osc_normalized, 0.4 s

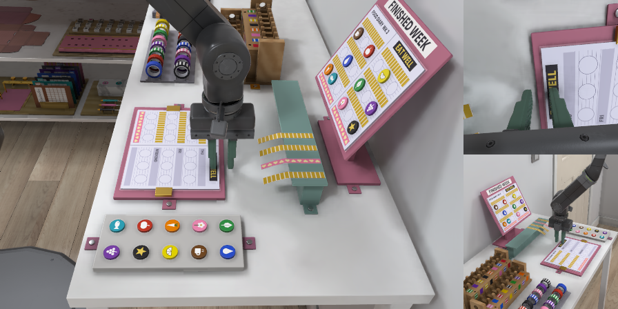R 596 -46 25, 2 0 -100, -99 15 -2, 22. Camera 482 -629 564, 17 73 -66, 98 -18 5

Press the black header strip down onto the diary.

[-0.027, -0.155, 0.018, 0.000, 0.000, 0.000, 0.60]
